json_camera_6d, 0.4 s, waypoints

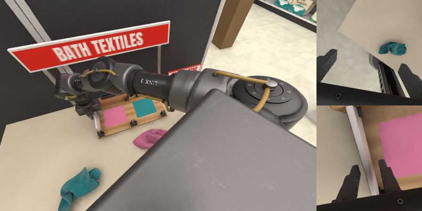R -360 63 768, 0 58 82, 93 -30 21, 34. L -594 146 147, 0 57 82, 71 -58 41, 110. Base. Head -45 55. Camera 731, 0 -57 -82
{"right": {"position": [-0.360, 0.063, 0.768], "rotation": [-0.360, -0.763, 0.538, 0.933, -0.295, 0.206], "gripper": 0.034}, "left": {"position": [-0.594, 0.146, 0.147], "rotation": [-0.707, -0.579, 0.406, 0.707, -0.579, 0.405], "gripper": 0.110}, "base": [0.000, 0.000, 0.000], "head": [-0.785, 0.960]}

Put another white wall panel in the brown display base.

{"right": {"position": [-0.352, 0.026, 0.722], "rotation": [-0.329, -0.770, 0.547, 0.944, -0.272, 0.185], "gripper": 0.034}, "left": {"position": [-0.594, 0.146, 0.147], "rotation": [-0.707, -0.579, 0.405, 0.707, -0.579, 0.406], "gripper": 0.110}, "base": [0.000, 0.000, 0.000], "head": [-0.784, 0.960]}
